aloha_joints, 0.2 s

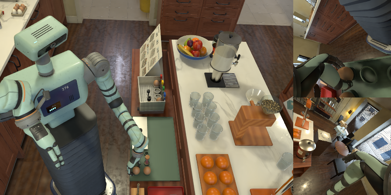R joints 130 70 -82 93 -113 110 -163, 432 -183 736, 0 0 -100, 100 0 0, 81, tips 13 -10 103, 18 89 104, 3 90 105. L joints 3 14 -11 88 61 -83 -63, 377 201 45, 26 20 -94, -6 98 20, 41, tips 13 -13 104, 18 -66 105, 3 -67 105. Torso joints 440. Base. Camera 880 -260 1420, -47 47 -74, 66 75 5
[0.052, 0.244, -0.187, 1.542, 1.073, -1.446, -1.106, 0.51, 0.013, -0.013, 0.104, 0.018, -0.066, 0.105, 0.003, -0.067, 0.105, 2.276, 1.224, -1.437, 1.631, -1.977, 1.914, -2.848, 1.00, 0.013, -0.010, 0.103, 0.018, 0.089, 0.104, 0.003, 0.090, 0.105, 0.440, 0.000, 0.000, 0.000]

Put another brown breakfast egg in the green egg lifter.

[0.051, 0.244, -0.186, 1.542, 1.073, -1.446, -1.105, 0.42, 0.013, -0.017, 0.104, 0.018, -0.064, 0.105, 0.003, -0.062, 0.105, 2.276, 1.224, -1.437, 1.631, -1.977, 1.914, -2.848, 1.00, 0.013, -0.010, 0.103, 0.018, 0.089, 0.104, 0.003, 0.090, 0.105, 0.440, 0.000, 0.000, 0.000]
